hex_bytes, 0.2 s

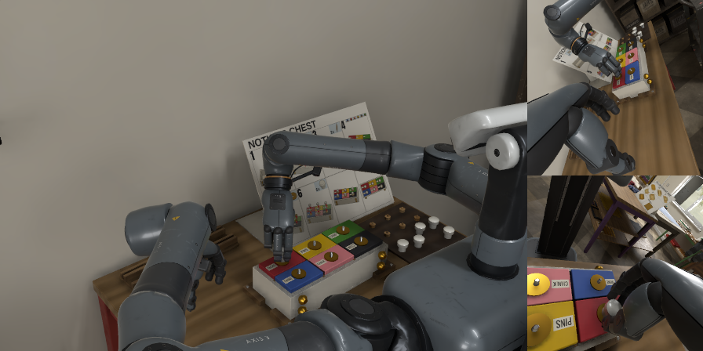R 42 816 1079, 0 100 0, -6 0 -100, 23, tips 17 27 124, 25 66 125, 6 67 125, -13 40 66. L -112 727 845, 0 100 1, -43 0 -90, 66, tips 17 -6 124, 27 -88 125, 6 -88 125, -13 -40 67. Base. Camera 936, 0 50 87, 100 0 0

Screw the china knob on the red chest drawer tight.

800800800800800800ECD80581F7F18027EA7FC800800800800800800800800800800800800509800800800800800800800800800800800800800800800
